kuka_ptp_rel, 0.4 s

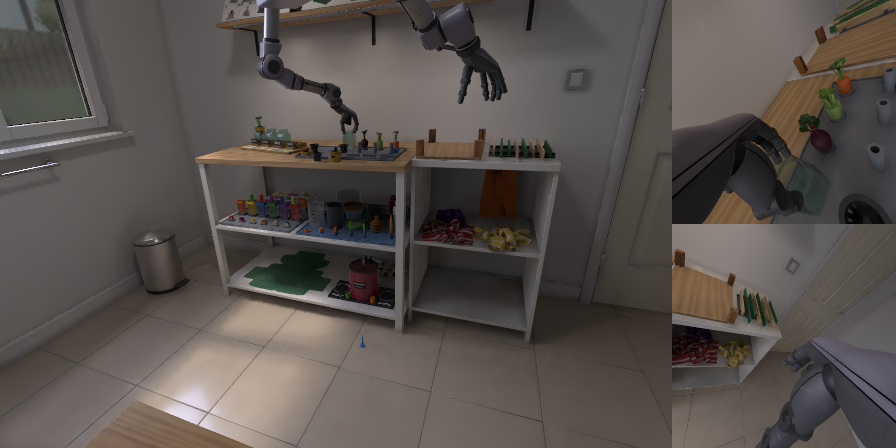R joints -42 67 107 27 -23 42, 354 -517 1130, 0 0 -100, 100 0 0, 96, tips 15 -12 123, 26 105 124, 5 106 125, -16 106 122, -40 102 103. L joints -16 2 89 -3 -37 8, 370 293 958, 0 0 -100, -100 -9 0, 43, tips 15 -14 124, 23 -72 125, 5 -73 125, -11 -41 60, -27 -38 55. Torso joints 783. Base. Camera -526 -1335 1206, 40 83 -37, 89 -46 -6

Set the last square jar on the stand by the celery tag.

L: PTP_REL {A1 -4.05, A2 2.10, A3 5.85, A4 -5.02, A5 -3.96, A6 11.99}
L: GRIP(28.9)
L: SET_ring({ring_x -0.1, ring_y -0.8, ring_z -2.5})
L: SET_little({little_x 0.0, little_y -0.5, little_z -1.6})
